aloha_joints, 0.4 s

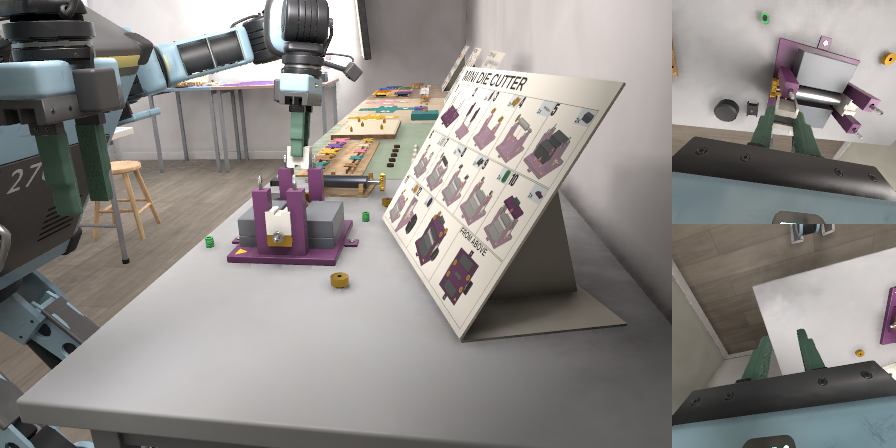R joints 147 67 -91 131 112 -100 66, 370 -284 187, 0 -1 -100, 1 100 -1, 37. L joints 136 41 -93 108 109 -88 -113, 469 151 144, -8 -12 -99, 0 -99 12, 26. Torso joints 334. Base. Camera 689 -704 311, -18 93 -33, 98 17 -4
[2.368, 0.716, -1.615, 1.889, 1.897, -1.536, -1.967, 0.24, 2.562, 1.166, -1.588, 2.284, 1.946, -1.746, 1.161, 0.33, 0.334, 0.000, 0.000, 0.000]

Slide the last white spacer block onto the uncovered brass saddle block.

[2.368, 0.695, -1.620, 1.882, 1.880, -1.536, -1.956, 0.14, 2.561, 1.167, -1.589, 2.283, 1.946, -1.746, 1.159, 0.33, 0.334, 0.000, 0.000, 0.000]
